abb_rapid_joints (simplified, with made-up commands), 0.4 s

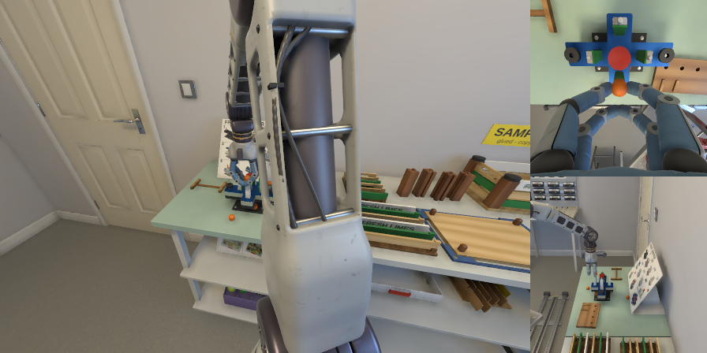R joints 37 15 111 0 54 116, 694 -288 157, 0 -1 -100, -88 -47 0, 15, tips 19 -14 146, 18 17 146, -18 5 143, -18 -5 143. Torso joints 316. Base. Head -52 31. Camera 295 119 511, 52 -68 -51, -79 -61 0
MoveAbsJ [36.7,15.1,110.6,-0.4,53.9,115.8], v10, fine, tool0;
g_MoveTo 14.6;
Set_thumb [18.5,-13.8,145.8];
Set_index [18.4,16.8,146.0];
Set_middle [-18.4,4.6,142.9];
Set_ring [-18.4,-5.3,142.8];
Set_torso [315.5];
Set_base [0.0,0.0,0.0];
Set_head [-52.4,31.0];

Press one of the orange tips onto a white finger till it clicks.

MoveAbsJ [36.7,16.0,111.3,-0.3,52.7,115.7], v30, fine, tool0;
g_MoveTo 0.4;
Set_thumb [18.5,11.0,133.0];
Set_index [18.4,-20.3,125.9];
Set_middle [-18.4,-21.3,126.7];
Set_ring [-18.4,20.0,127.4];
